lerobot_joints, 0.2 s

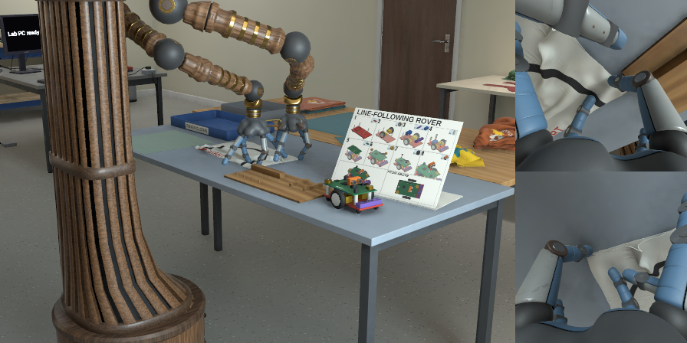R joints 38 73 -115 84 74 -64 -56, 687 -200 798, 0 0 -100, -35 94 0, 49, tips 0 -35 179, 146 0 157, 0 34 179, -146 0 157. L joints -90 70 112 88 -69 -69 84, 500 -174 803, -1 0 -100, 0 -100 0, 42, tips 0 31 179, 146 0 157, 0 -31 179, -146 0 157. Torso joints 444. Base. Camera -1117 -2145 1467, 62 74 -27, 77 -64 -1
{"right_j1.pos": 37.9, "right_j2.pos": 73.1, "right_j3.pos": -115.4, "right_j4.pos": 84.4, "right_j5.pos": 74.0, "right_j6.pos": -64.1, "right_j7.pos": -56.3, "right_grip.pos": 25, "right_thumb_x.pos": 0.0, "right_thumb_y.pos": -34.7, "right_thumb_z.pos": 178.8, "right_index_x.pos": 146.0, "right_index_y.pos": -0.1, "right_index_z.pos": 157.4, "right_middle_x.pos": 0.1, "right_middle_y.pos": 33.8, "right_middle_z.pos": 178.5, "right_ring_x.pos": -145.9, "right_ring_y.pos": -0.1, "right_ring_z.pos": 157.4, "left_j1.pos": -90.2, "left_j2.pos": 69.8, "left_j3.pos": 112.2, "left_j4.pos": 88.3, "left_j5.pos": -68.8, "left_j6.pos": -68.7, "left_j7.pos": 84.0, "left_grip.pos": 21, "left_thumb_x.pos": 0.0, "left_thumb_y.pos": 30.7, "left_thumb_z.pos": 179.3, "left_index_x.pos": 145.6, "left_index_y.pos": -0.2, "left_index_z.pos": 157.3, "left_middle_x.pos": -0.3, "left_middle_y.pos": -30.5, "left_middle_z.pos": 179.0, "left_ring_x.pos": -145.9, "left_ring_y.pos": 0.1, "left_ring_z.pos": 157.3, "t1.pos": 443.8, "forward.pos": 0.0, "left.pos": 0.0, "turn_left.pos": 0.0}

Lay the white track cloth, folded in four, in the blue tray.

{"right_j1.pos": 37.8, "right_j2.pos": 73.0, "right_j3.pos": -115.5, "right_j4.pos": 84.1, "right_j5.pos": 73.9, "right_j6.pos": -64.1, "right_j7.pos": -56.4, "right_grip.pos": 26, "right_thumb_x.pos": 0.0, "right_thumb_y.pos": -34.9, "right_thumb_z.pos": 178.8, "right_index_x.pos": 146.1, "right_index_y.pos": 0.0, "right_index_z.pos": 157.1, "right_middle_x.pos": 0.0, "right_middle_y.pos": 35.8, "right_middle_z.pos": 179.5, "right_ring_x.pos": -146.1, "right_ring_y.pos": -0.1, "right_ring_z.pos": 157.3, "left_j1.pos": -90.1, "left_j2.pos": 69.5, "left_j3.pos": 112.4, "left_j4.pos": 87.8, "left_j5.pos": -68.6, "left_j6.pos": -68.3, "left_j7.pos": 84.1, "left_grip.pos": 21, "left_thumb_x.pos": 0.0, "left_thumb_y.pos": 30.7, "left_thumb_z.pos": 179.4, "left_index_x.pos": 145.9, "left_index_y.pos": -0.2, "left_index_z.pos": 157.0, "left_middle_x.pos": -0.3, "left_middle_y.pos": -30.3, "left_middle_z.pos": 179.3, "left_ring_x.pos": -146.0, "left_ring_y.pos": 0.1, "left_ring_z.pos": 157.3, "t1.pos": 443.3, "forward.pos": -0.1, "left.pos": -0.2, "turn_left.pos": 0.0}
